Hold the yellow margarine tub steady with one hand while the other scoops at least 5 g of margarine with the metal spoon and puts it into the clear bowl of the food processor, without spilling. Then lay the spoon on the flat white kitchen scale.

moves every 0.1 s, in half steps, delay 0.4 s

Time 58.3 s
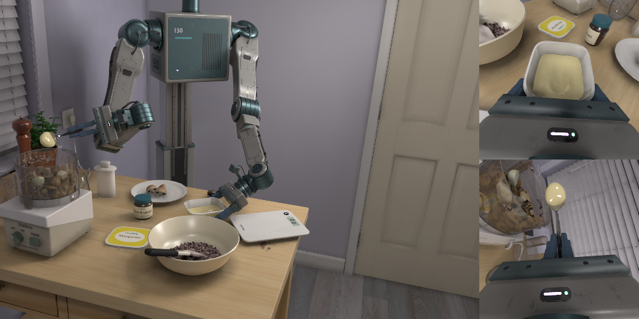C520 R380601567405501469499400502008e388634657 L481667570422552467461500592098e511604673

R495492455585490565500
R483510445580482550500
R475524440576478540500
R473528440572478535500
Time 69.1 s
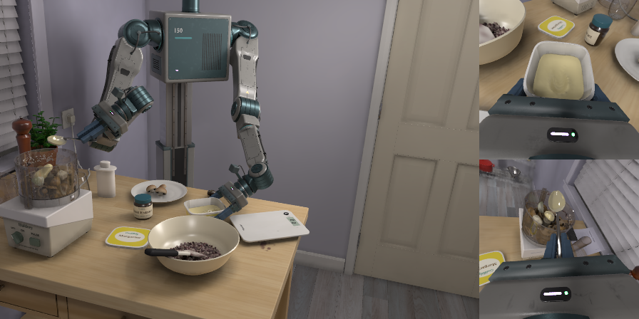C520 R387606564432545443427451548009e378631654 L481667570422552467461500592098e511604672

R615504496509458489500
R641514497514450488500 L501496506
R656524497518446486500
R661536500522444485500
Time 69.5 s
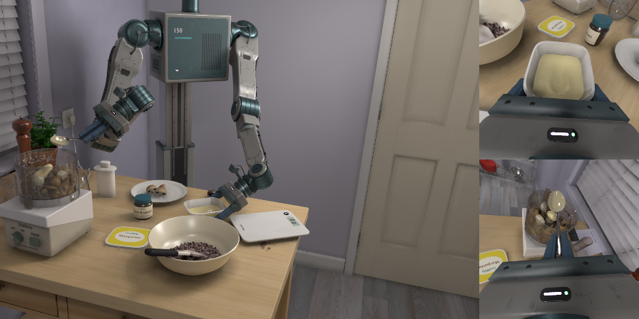C520 R392606563436547439424451542009e384633655 L481667570422553467461500592099e511603672

R663540500522444485500 L503496506
R663544504524444485500 L519492512
R662548506524446485500 L540488521
R662548510524446485500 L563484530
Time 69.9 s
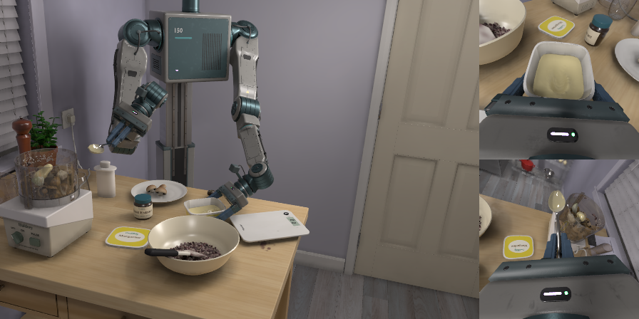C520 R417609562460557428412455513009e403636660 L481666570422552467461500592110e511604672

R662548510524446487500 L580478538
R662550512524446489500 L595462544
R660550514522446489500 L607448547
R657552515522446489500 L612438556500496498500
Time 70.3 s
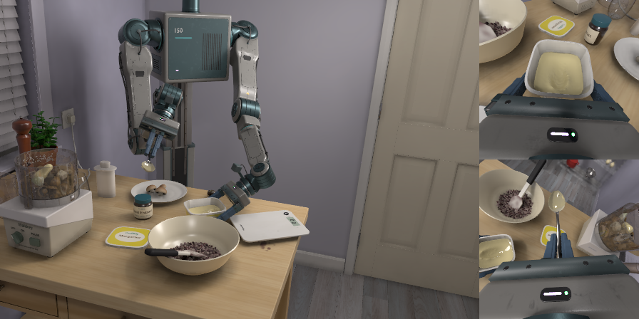C520 R445618562490570429410464477009e419636663 L485666572422553467461500592110e512608676

R655552517522448489500 L616436569502492496500
R653556517522448489500 L615440583505486495500
R651558519520448488500 L611444594505480493500
R647564518520450488500 L609450600505476489500
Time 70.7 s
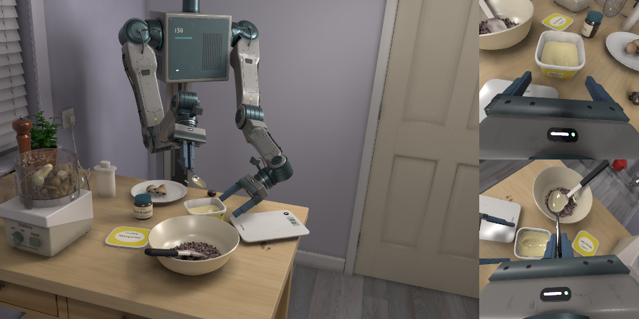C520 R477628564520580443423477441009e432633664 L505658580422553466460500592110e518616684

R637570517517454490500 L606454602507476489500
R617576512515462492500 L595458594507478489500
R594580508511470493500 L583464581505480491500
R562580502506482497500 L561472562505486495500
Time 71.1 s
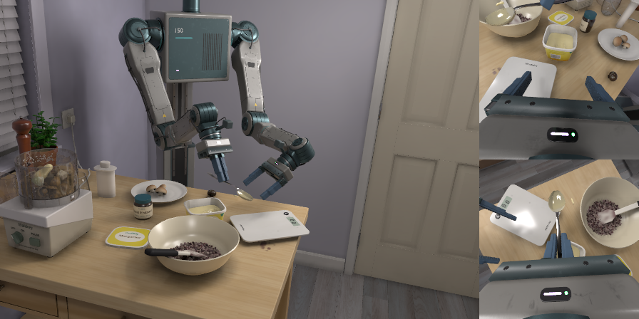C520 R505639566540584463444491417009e441627660 L525648596429558459450500587110e524626699

R538576499504490499500 L541480541502490496500
R518566498 L521488523
R506554497
R500542498 L500496504
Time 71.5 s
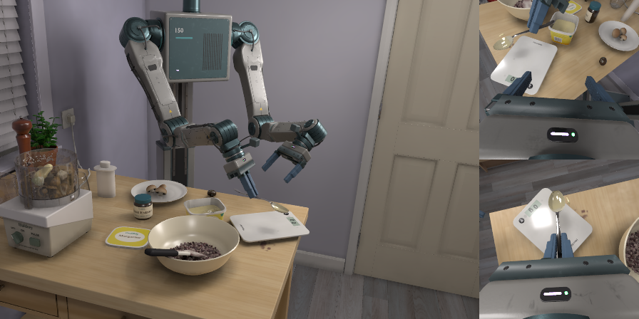C520 R524652568549584478462499408009e447622655 L541642611438563453440500580110e532631713

R498534500
R496530501
R496526501500500500532
R498518502
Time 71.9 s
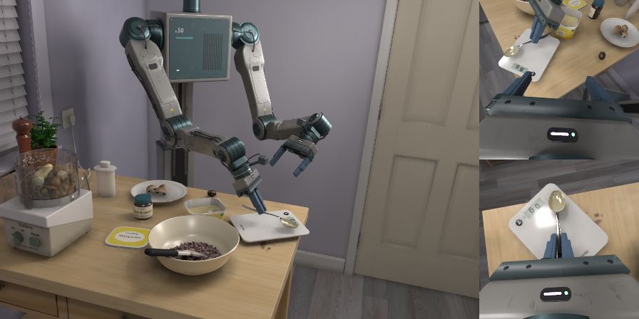C520 R527663567550584480463500407009e447621653 L544641613440564452438500579110e535631716

hold
hold
hold
hold
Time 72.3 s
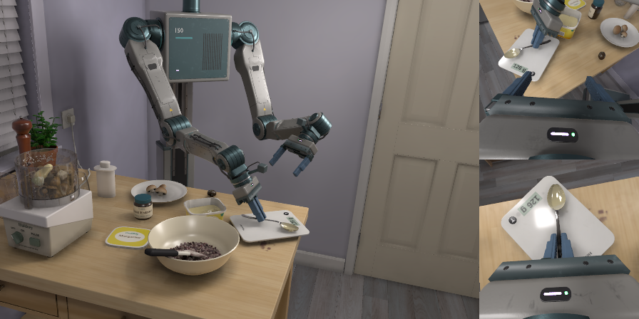C520 R526668567550584480463500407008e447621653 L544641614440564452438500579110e535631716

hold
hold
hold
hold
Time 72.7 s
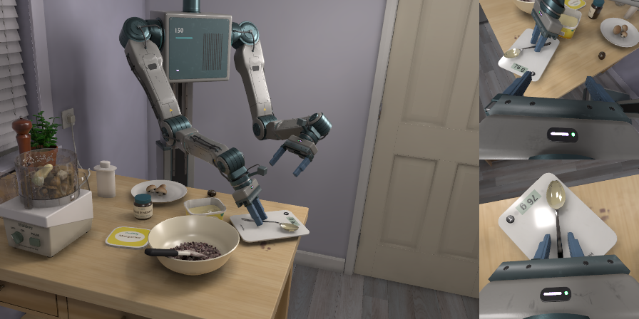C520 R527669567550584480463500407041e447621653 L544641613440564453438500579110e535631716

hold
hold
hold
hold
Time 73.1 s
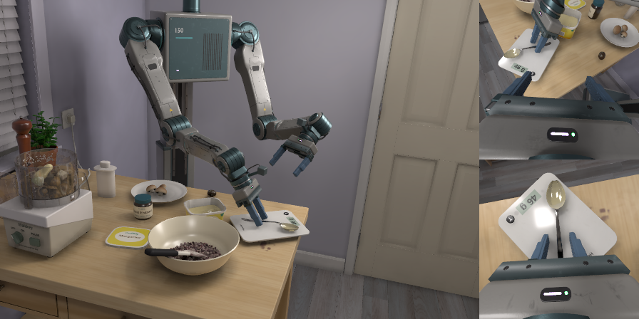C520 R527668567550584480463500407041e447621653 L544641613440564453438500579110e535631716

R496498500 L496500500
R494498497 L496500498
hold
hold
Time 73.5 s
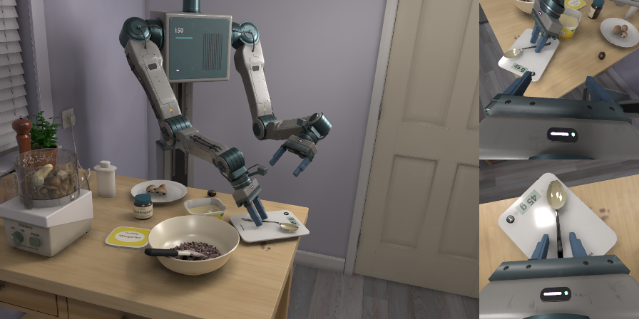C520 R527668567550584480463500407041e447621653 L544641613440564453438500579110e535631716

hold
hold
hold
hold
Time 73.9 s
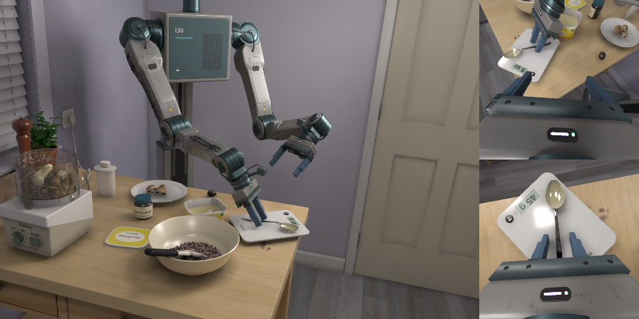C520 R526669567550584480463500407041e446621652 L544641613440564453438500579110e535631715

hold
hold
hold
R496480503
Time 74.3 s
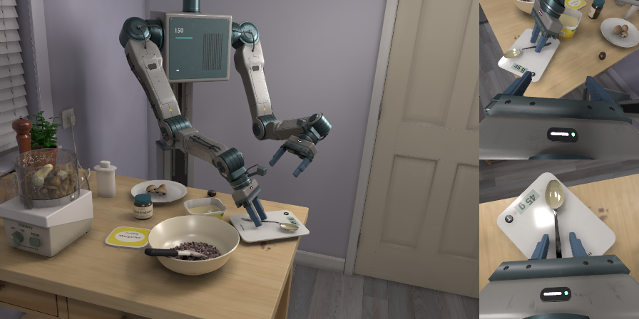C520 R526669567550584480463500407041e446621652 L544641613440564453438500579110e535631715

R493460505
R489436507
R481420506500504500535
R459414505500516500500
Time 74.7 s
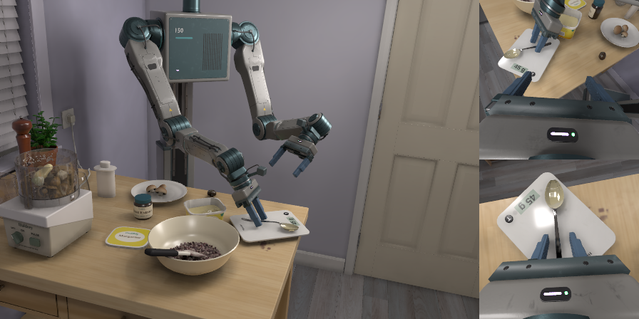C520 R526668567550584480463500407041e446621653 L544641613440564453438500579110e535631715

R433422506502532500500
R399446506502550502500
R375466503503564504500
R363482503503572504500
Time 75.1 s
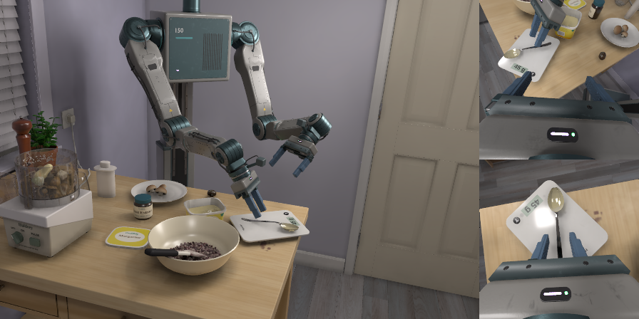C520 R523656568549584479460500408042e446622655 L544641613440564453438500579110e535631715

R363486503504574502500
R377490503502566502500
R395492503501556504500
R421494502501542504500
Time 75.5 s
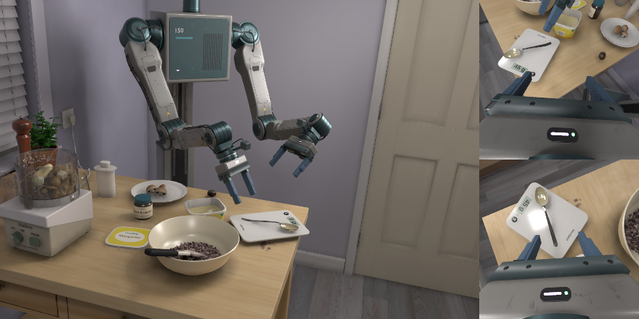C520 R506648568540585467436500424076e439629662 L544641613440564453438500579110e535631715

R445496503502530502500
R468496502
R484498502500508500500
hold
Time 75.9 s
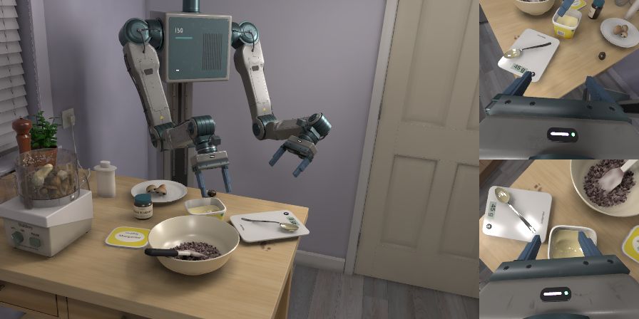C520 R486647569523586456412500453076e433634667 L544641613440564453438500579110e535631715

hold
hold
hold
R500512500
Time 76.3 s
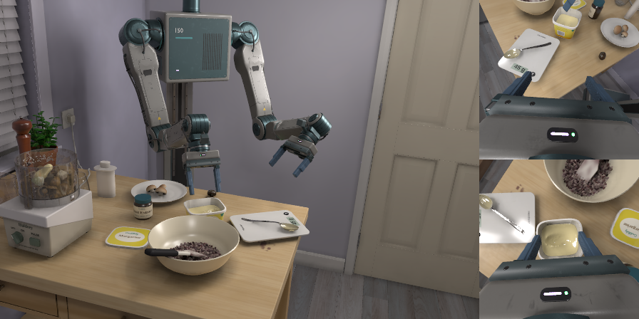C520 R480647569518587454407500463076e431634668 L544641613440564453438500579110e535631715

R500528500
R500544500
R500548500
R500546500
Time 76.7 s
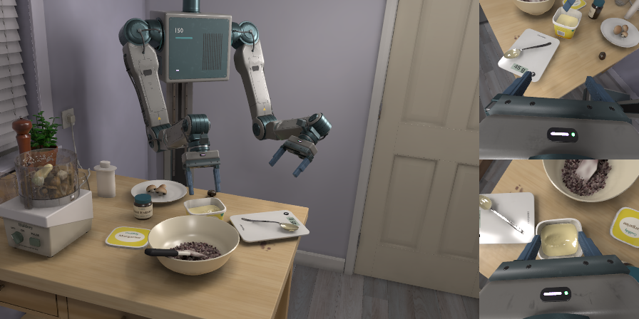C520 R480647569518587454407500463076e431634668 L544641613440564453438500579110e535631715

R500542502
R500536502
R498528502500500500515
R498516502
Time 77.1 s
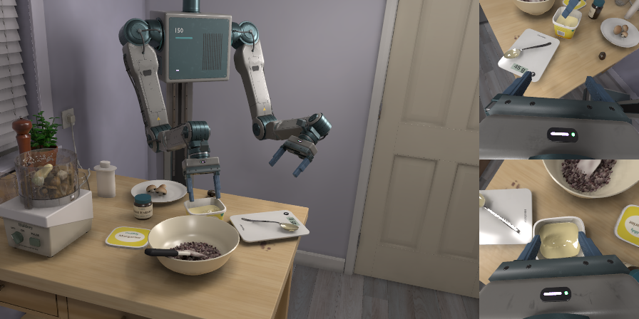C520 R481655568518587454407500463076e429635670 L544641613440564453438500579110e535631715

hold
hold
hold
hold
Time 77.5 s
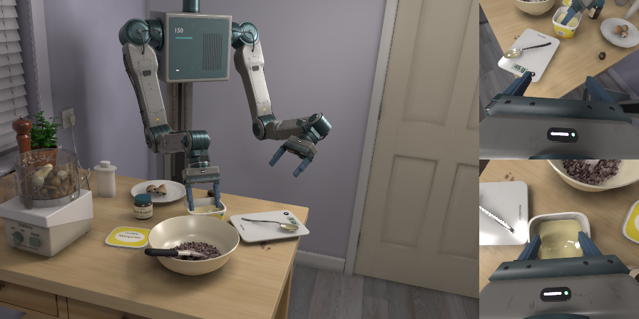C520 R481661568518587454407500463076e428636671 L544641613440564453438500579110e535631715

hold
hold
hold
hold
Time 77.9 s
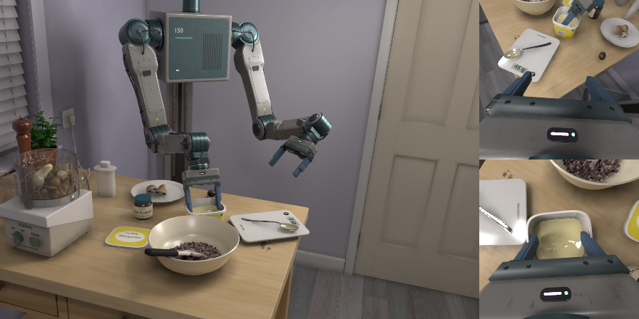C520 R480662568518587454407500463085e428636671 L544641613440564453438500579110e535631715

hold
hold
hold
hold
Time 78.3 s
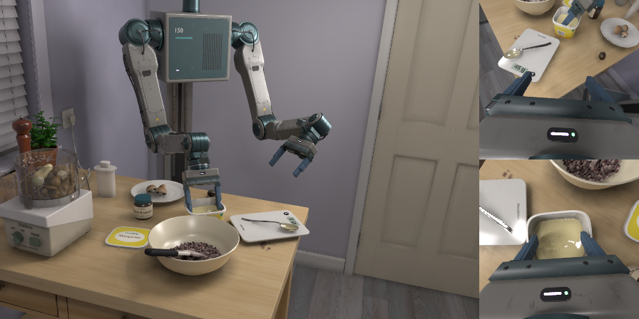C520 R480662568518587454407500463085e428636671 L544641613440564453438500579110e535631715

hold
hold
hold
hold
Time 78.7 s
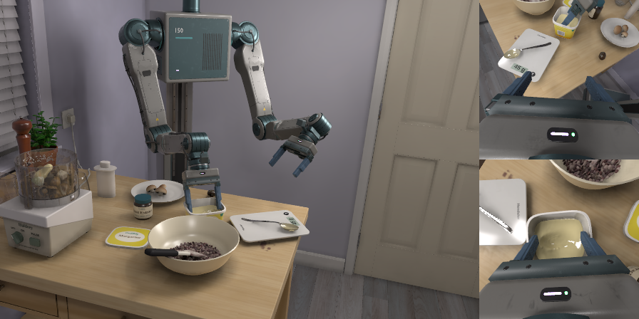C520 R480662568518587454407500463085e428636671 L544641613440564453438500579110e535631715

hold
hold
hold
hold
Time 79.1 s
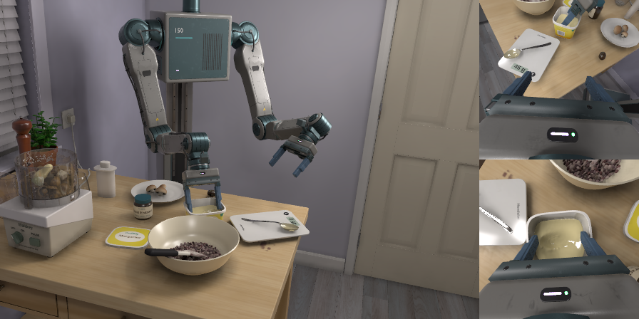C520 R480662568518587454407500463085e428636671 L544641613440564453438500579110e535631715

hold
hold
hold
hold
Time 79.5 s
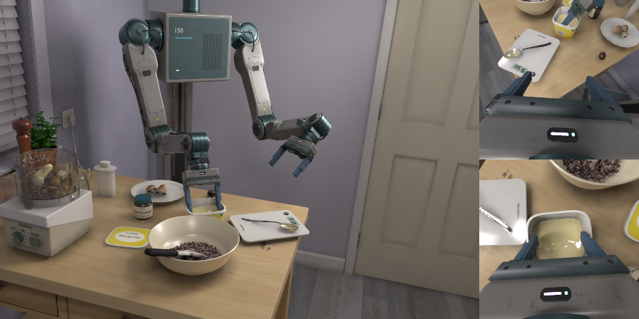C520 R480662568518587454407500463085e428636671 L544641613440564453438500579110e535631715

hold
hold
hold
hold
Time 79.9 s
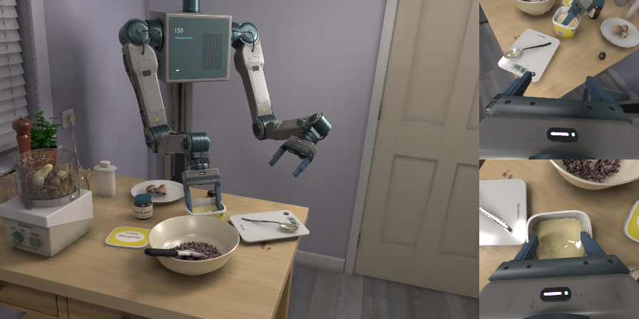C520 R480662568518587454407500463085e428636671 L544641613440564453438500579110e535631715

hold
hold
hold
hold
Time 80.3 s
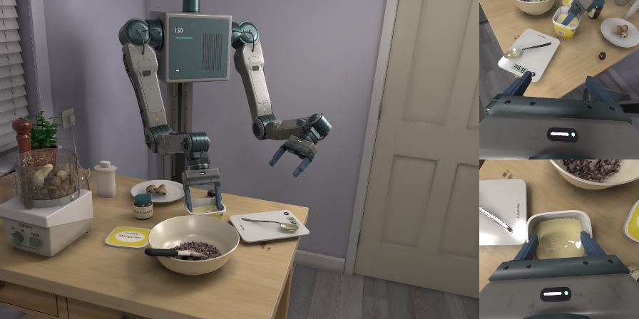C520 R480662568518587454407500463085e428636671 L544641613440564453438500579110e535631715

hold
hold
hold
hold
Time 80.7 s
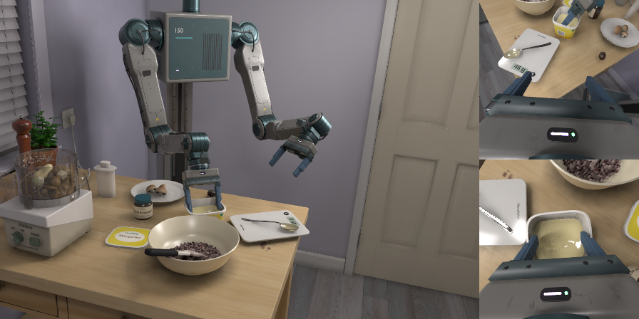C520 R480662568518587454407500463085e428636671 L544641613440564453438500579110e535631715

hold
hold
hold
hold
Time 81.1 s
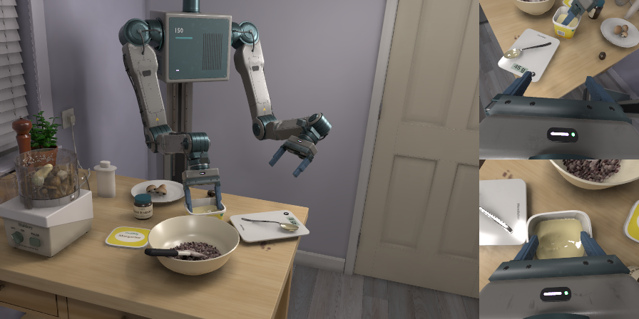C520 R480662568518587454407500463085e428636671 L544641613440564453438500579110e535631715

hold
hold
hold
hold
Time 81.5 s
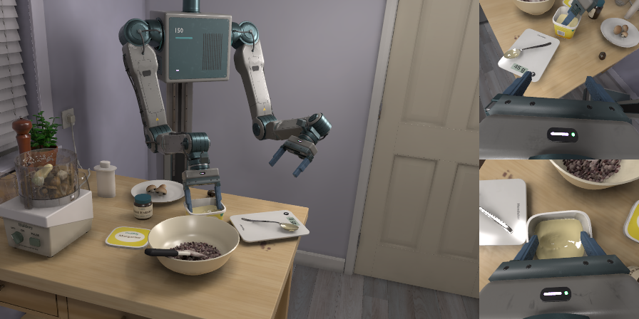C520 R480662568518587454407500463085e428636671 L544641613440564453438500579110e535631715

hold
hold
hold
hold
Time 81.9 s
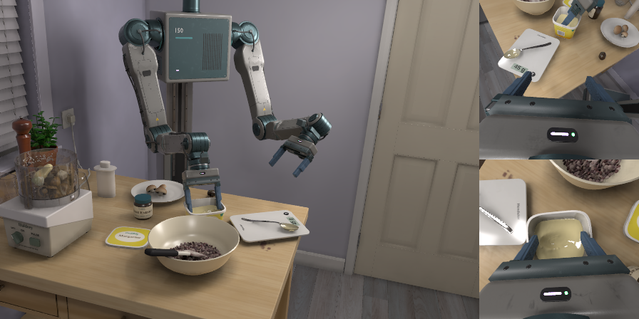C520 R480662568518587454407500463085e428636671 L544641613440564453438500579110e535631715

hold
hold
hold
hold
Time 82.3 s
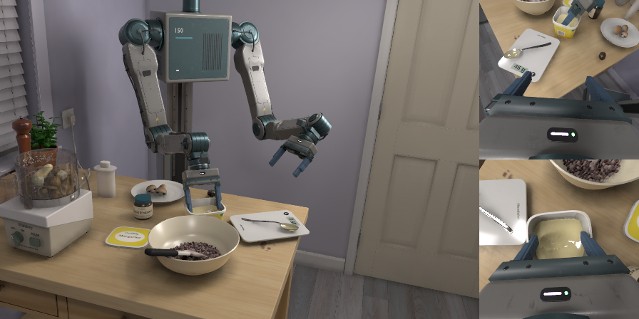C520 R480662568518587454407500463085e428636671 L544641613440564453438500579110e535631715

hold
hold
R494478503
R485458504
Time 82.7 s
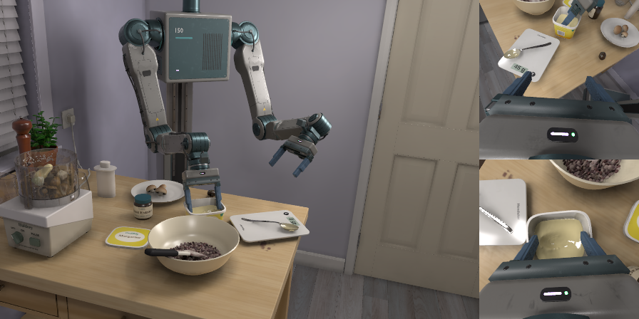C520 R480662568518587454407500463085e428636671 L544641613440564453438500579110e535631715

R471436503500502500500
R456426499
R430438483498504500500
R405458468498504500500
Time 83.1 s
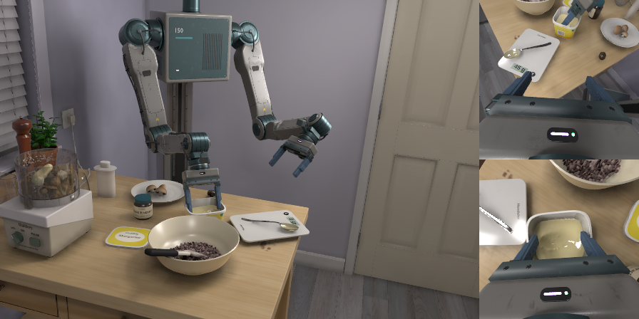C520 R480660568518587454407500463085e428636671 L544641613440564453438500579110e535631715

R385476456500506500500
R377486449500506500500
R376488444500506500500
R380488441500506500500
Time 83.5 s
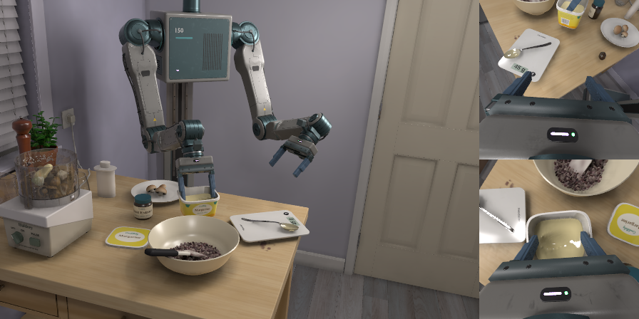C520 R469649566517587453406500465085e420636665 L544641613440564453438500579110e535631715

R388488432500508500500
R397488421498508500500
R411492406498508502500
R422494396500508502500
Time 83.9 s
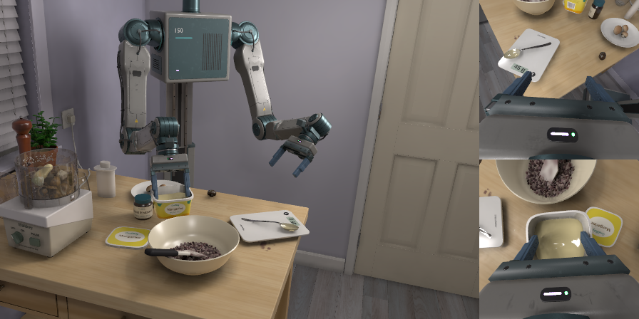C520 R450648557516587453405500468085e398634655 L543641613440564453438500579110e535631715

R437496387500508500500
R448500383500508500500
R466504383498508500500
R480508387
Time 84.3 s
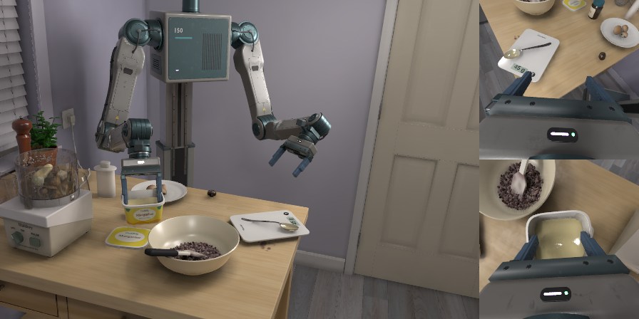C520 R433647542514587452404500472085e384627643 L543641613440564453438500579110e535631715

R495514391498506502500
R505520396
R511528411500504502500
R510534433500502500500
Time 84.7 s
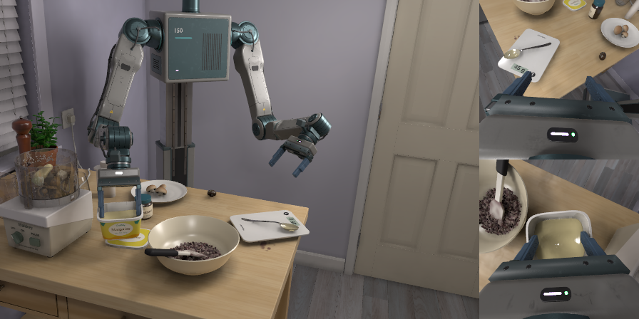C520 R424648521512587452403500477085e387617629 L543641613440564453438500579110e535631715

R509536461
R504534484
R504530499
R503524504
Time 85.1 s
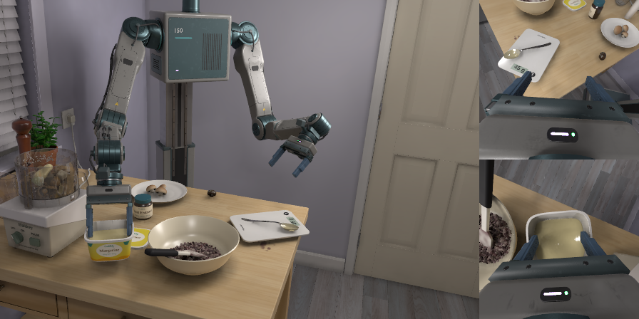C520 R423655500510587452402500480085e398605616 L543641613440564453438500579110e534631715

R503512504
hold
hold
hold
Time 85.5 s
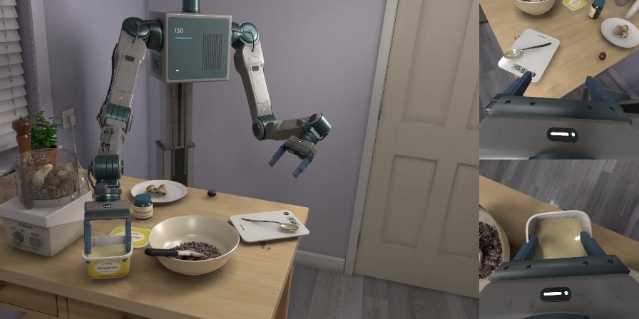C520 R424661498510587451402500480085e402602614 L543641613440564453438500579110e535631715

R501498504500500500497
hold
hold
hold
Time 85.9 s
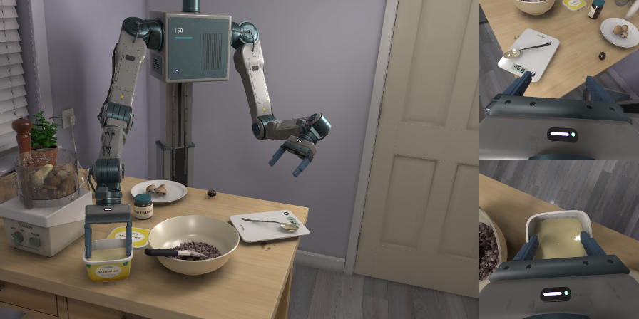C520 R424662498510587451402500480085e402602613 L543641613440564453438500579110e535631715

R501498504500500500497
hold
R500496504500500500497
R500494504
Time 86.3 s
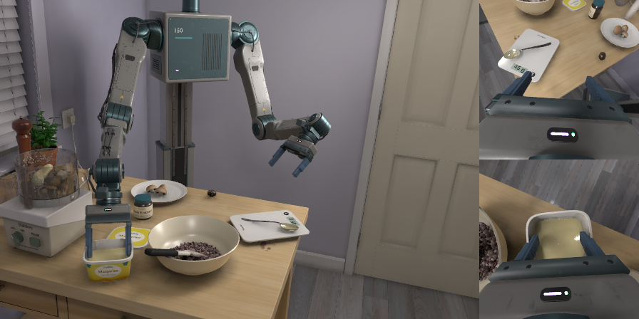C520 R424662498510587451402500480082e402602613 L543641613440564453438500579110e535631715

R500494504500500500496
hold
hold
hold
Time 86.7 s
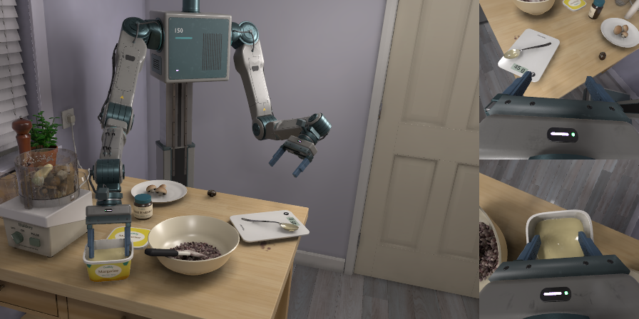C520 R424662498510587452402500480076e402602613 L543641613440564453438500579110e535631715

hold
hold
R501494504
hold
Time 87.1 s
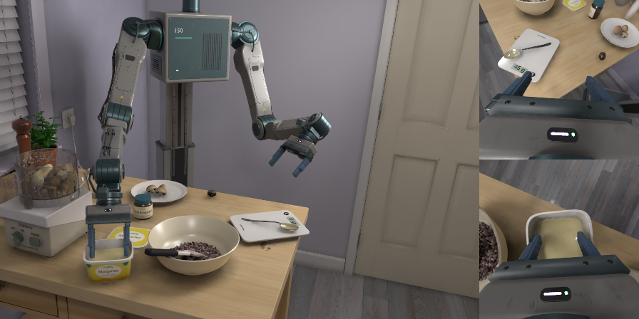C520 R424662498510587452402500480072e402602613 L543641613440564453438500579110e535631715

hold
R501496504
hold
hold
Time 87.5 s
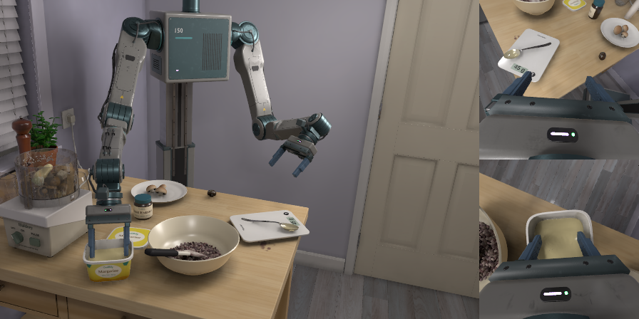C520 R424662498510587452402500480072e402602613 L543641613440564453438500579110e535631715

hold
hold
hold
hold
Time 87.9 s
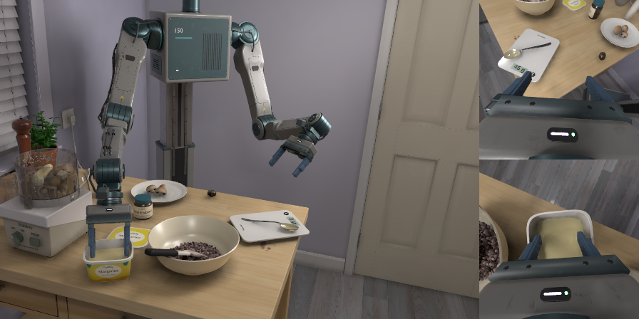C520 R424662498510587452402500480072e402602613 L543641613440564453438500579110e535631715

hold
hold
R499476506
R499456508498500500538
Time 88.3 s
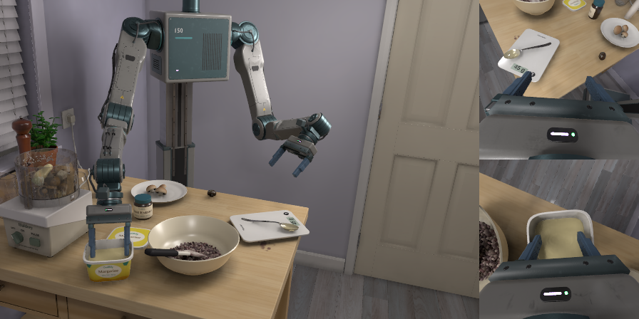C520 R424662498510587452402500480072e402602613 L543641613440564453438500579110e535631715

R500430516
R503416527
R510412554
R518416579
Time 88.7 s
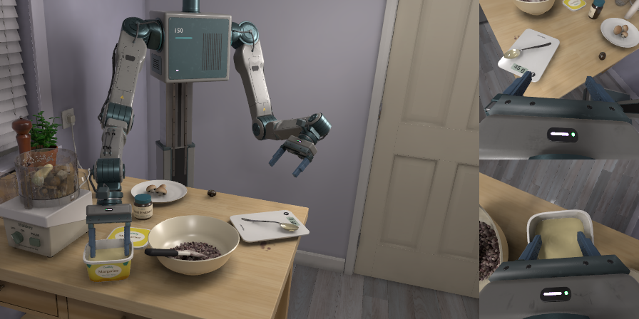C520 R424659498510587451402500480072e401603614 L543641613440564453438500579110e535631715

R526422602
R529426610
R527434606
R525444592502500500500
